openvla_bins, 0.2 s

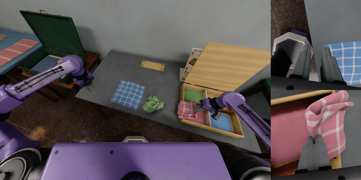R 424 138 634, -30 44 85, -91 -40 -11, 3. L -300 -13 611, 0 54 84, 59 -68 43, 22. Base. Head 0 57. Camera 710, 0 -54 -84

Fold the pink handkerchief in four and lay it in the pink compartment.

139 138 136 130 126 129 11 128 128 128 128 128 128 60 128 128 128 128 128
